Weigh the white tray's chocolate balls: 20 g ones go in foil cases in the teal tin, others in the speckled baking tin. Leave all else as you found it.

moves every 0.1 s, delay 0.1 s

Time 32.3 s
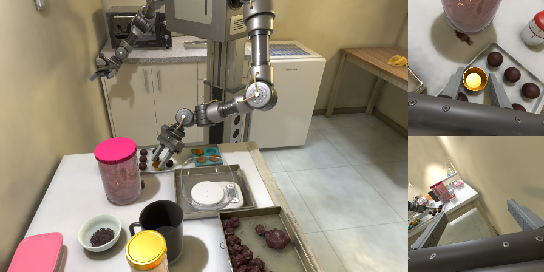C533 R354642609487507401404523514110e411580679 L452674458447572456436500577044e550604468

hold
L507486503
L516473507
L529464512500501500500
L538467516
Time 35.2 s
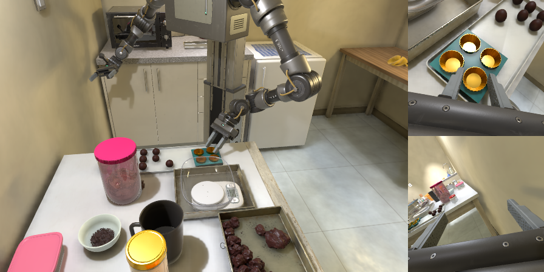C533 R354642609487507401404523514110e411580679 L506673482445572458439499579050e589597476

hold
hold
L487493494500498500500
L473486487500497500497
L457485480500496500500
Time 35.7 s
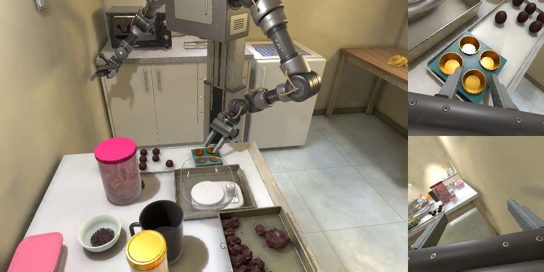C533 R354642610487507401404523514110e411580679 L502671480446572457437499578050e586598475

L450490477500496499500
L445495474500495499497
L445497474500495499500
L448498475500495500500e459507489
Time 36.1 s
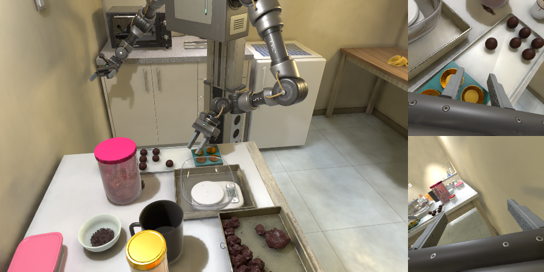C533 R354642609487507401404523514110e411580679 L482668470449573453433500574044e573602472

L452499477500496500500
L460499480500496500500
L468500485
L482500492
